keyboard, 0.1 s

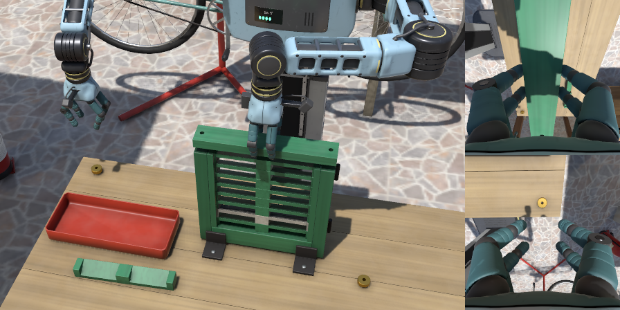R -388 1050 1228, 0 100 -1, -98 0 21, 43, tips 19 -29 131, 19 29 132, -19 29 131, -19 -29 131. L 55 892 960, 0 100 0, -21 0 -98, 43, tips 19 29 130, 19 -30 131, -19 -30 131, -19 29 131. Base. Camera 1987, -1 69 72, 100 2 0

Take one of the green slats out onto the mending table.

R> r22 L> r10 x15
